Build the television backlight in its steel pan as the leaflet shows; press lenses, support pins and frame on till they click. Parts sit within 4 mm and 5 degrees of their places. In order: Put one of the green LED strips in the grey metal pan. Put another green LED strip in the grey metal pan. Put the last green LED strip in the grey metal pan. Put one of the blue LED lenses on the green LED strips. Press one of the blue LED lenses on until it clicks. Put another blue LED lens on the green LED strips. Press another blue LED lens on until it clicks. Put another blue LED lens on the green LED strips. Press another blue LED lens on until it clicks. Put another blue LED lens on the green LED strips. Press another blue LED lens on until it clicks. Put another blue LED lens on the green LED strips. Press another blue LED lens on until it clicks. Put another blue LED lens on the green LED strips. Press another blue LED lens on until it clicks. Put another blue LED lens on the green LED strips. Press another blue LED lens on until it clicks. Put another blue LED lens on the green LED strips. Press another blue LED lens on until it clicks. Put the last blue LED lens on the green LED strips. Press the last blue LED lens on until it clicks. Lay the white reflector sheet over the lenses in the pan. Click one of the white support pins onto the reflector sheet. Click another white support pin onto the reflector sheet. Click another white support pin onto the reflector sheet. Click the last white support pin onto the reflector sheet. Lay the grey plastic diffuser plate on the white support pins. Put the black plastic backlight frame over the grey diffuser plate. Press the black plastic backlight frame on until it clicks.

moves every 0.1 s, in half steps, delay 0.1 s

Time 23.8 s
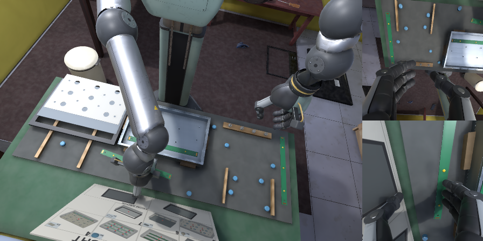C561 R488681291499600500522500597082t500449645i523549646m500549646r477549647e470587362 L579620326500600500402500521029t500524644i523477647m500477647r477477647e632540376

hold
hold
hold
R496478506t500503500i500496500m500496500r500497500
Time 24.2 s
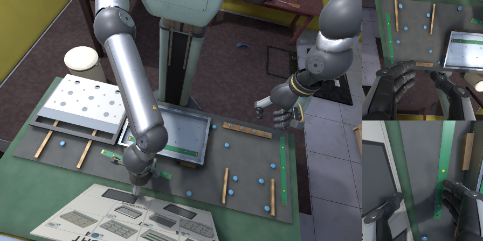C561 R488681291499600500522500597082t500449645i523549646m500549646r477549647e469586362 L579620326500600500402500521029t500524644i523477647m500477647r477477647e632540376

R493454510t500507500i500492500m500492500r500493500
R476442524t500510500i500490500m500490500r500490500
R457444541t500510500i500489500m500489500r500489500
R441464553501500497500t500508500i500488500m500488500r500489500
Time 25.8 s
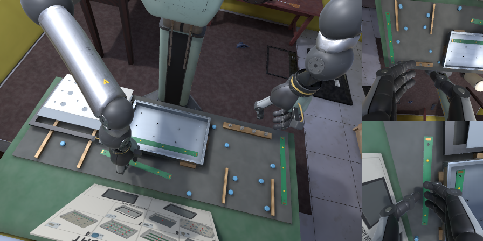C561 R473674304500600500523500597010t500485644i523512646m500512646r477513646e435574362 L579620326500600500402500521029t500524644i523477647m500477647r477477647e632540376

R491502484500512500500t500488501i500513500m500513500r500512500
R490502483500512500500t500488500i500512500m500513500r500512500
R492502488500510500500t500487500i500512500m500512500r500512500
R496502495t500487500i500512500m500512500r500512500
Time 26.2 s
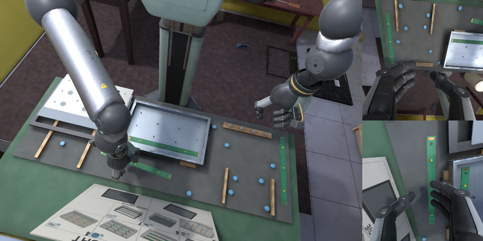C561 R471674300500600500530500595034t500473645i523525646m500526646r477525647e437575361 L579620326500600500402500521029t500524644i523477647m500477647r477477647e632540376

Rt500487500i500512500m500512500r500512500
R497500503t500487500i500512500m500512500r500512500
Rt500491500
hold
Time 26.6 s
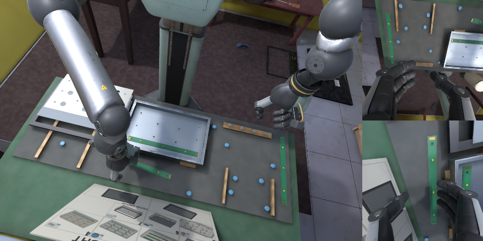C561 R471674300500600500532500595062t500459645i523539647m500540647r477539647e438575361 L579620326500600500402500521029t500524644i523477647m500477647r477477647e632540376

hold
R500502500
hold
hold
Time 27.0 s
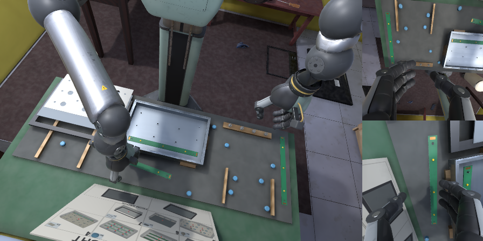C561 R471674299500600500532500595069t500456645i523542647m500542647r477542647e439575361 L579620326500600500402500521029t500524644i523477647m500477647r477477647e632540376

hold
R500518504
R501536506
R500540504
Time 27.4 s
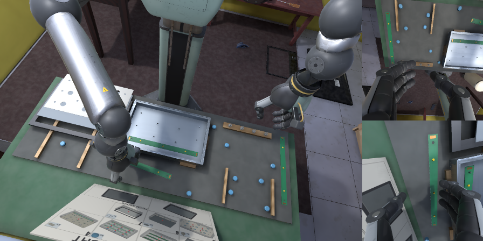C561 R472676300500600500532500595069t500456645i523542647m500543646r477542647e439576361 L579620326500600500402500521029t500524644i523477647m500477647r477477647e632540376

R499534503499500503500
R499528503
R499522503
hold
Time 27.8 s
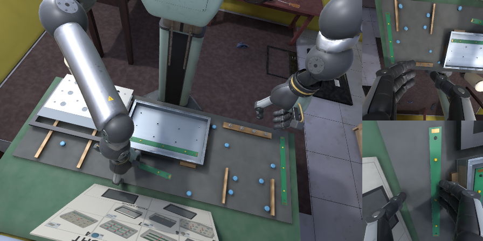C561 R472683299499600500532500595069t500456645i523542646m500543646r477543646e442581361 L579620326500600500402500521029t500524644i523477647m500477647r477477647e632540376

hold
Ri500501500
hold
R499510503r500501501
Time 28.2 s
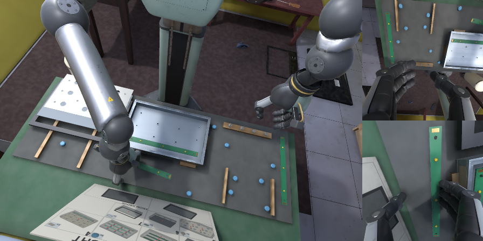C561 R472683299499600501532499595069t500456645i523542646m500543646r477542646e442582361 L579620326500600500402500521029t500524644i523477647m500477647r477477647e632540376

R497508497
R493506490i500501501m500501501
R493504484498500501500
R492502482
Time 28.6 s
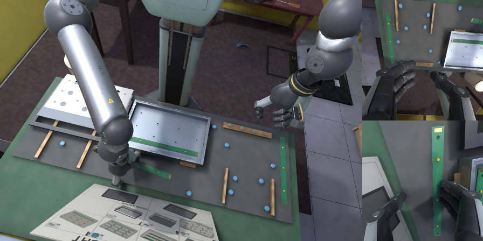C561 R471683298500600501531499595071t500456645i523545647m500545647r477546647e443582360 L579620326500600500402500521029t500524644i523477647m500477647r477477647e632540376

R492496486i500498500m500497500r500497500
R494488492i500497500r500496500
hold
Rr500499500
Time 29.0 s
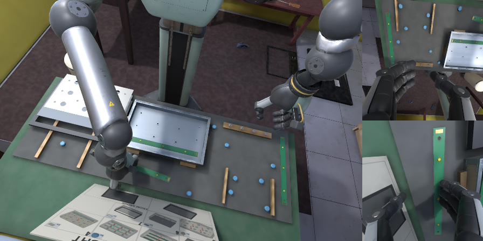C561 R470681295499600501531500595070t500456645i523544647m500543647r477543647e446582360 L579620325500600500402500521029t500524644i523477647m500477647r477477647e632540376

hold
hold
R501476513t500502500i500499500m500499500r500499500
R505456526t500505500i500495500m500495500r500495500
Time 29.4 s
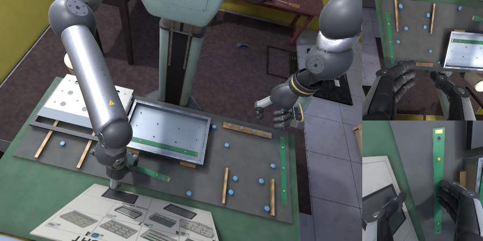C561 R471679296499600500531500595069t500456645i523543647m500543647r477543647e444580360 L579620325500600500402500521029t500524644i523477647m500477647r477477647e632540376

R508464538499500498500t500508500i500492500m500492500r500492500
R510484542t500511500i500489500m500489500r500489500
R508494527t500512500i500489500m500488500r500488500
Rt500512500i500488500m500488500r500488500
